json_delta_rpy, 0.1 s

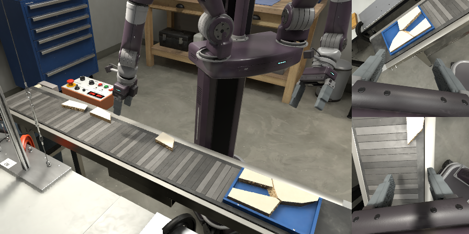R -15 -540 103, -18 -16 -97, -68 73 0, 65. L 399 -37 229, 34 -60 -72, -90 0 -43, 94. Base. Camera 959 -736 703, -76 33 -55, 40 92 1

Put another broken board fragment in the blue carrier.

{"right": {"position": {"x": -19.6, "y": -13.5, "z": -0.2}}}
